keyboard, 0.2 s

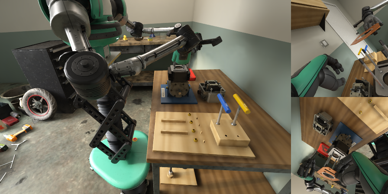R 176 158 688, 14 -10 99, 0 99 10, 0, tips 15 39 124, 26 49 125, 4 50 124, -10 43 56, -22 42 51. L 301 199 876, 28 81 -52, -34 59 73, 16, tips 15 -32 125, 24 -63 126, 6 -63 125, -10 -40 66, -21 -39 59. Base. Camera 1242, -3 51 86, 100 6 0

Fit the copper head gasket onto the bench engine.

R> d4 f4 w36
